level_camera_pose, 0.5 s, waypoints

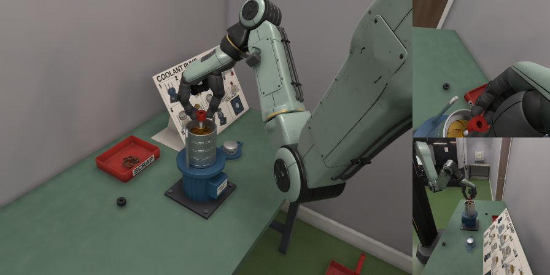R -8 393 668, 0 100 0, -100 0 10, 19, tips 20 37 148, 30 75 150, 8 75 149, -14 52 68. Camera 678, 1 58 82, 100 -1 0
R498598417500600500400500510019t500500500i500500500m500500500r500500500

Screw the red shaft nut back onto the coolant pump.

R498601417500600500400500510004t502517495i499491497m499492496r500499500
